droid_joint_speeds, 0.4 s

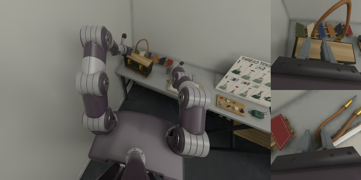R joints -5 65 43 28 96 -30 114, 692 -239 27, 61 -44 -67, -59 -81 0, 30. L joints 10 37 15 91 117 30 40, 654 190 230, 75 -32 -58, -39 -92 0, 30. Torso joints 742. Base. Camera 7 15 799, 45 10 -89, 22 -98 0

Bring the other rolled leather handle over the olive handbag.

[0.00, 0.06, -0.03, -0.03, 0.00, 0.00, 0.00, 0.69, 0.00, 0.00, 0.00, 0.00, 0.00, 0.00, 0.00, 0.69, 0.000, 0.000, 0.000, 0.000]
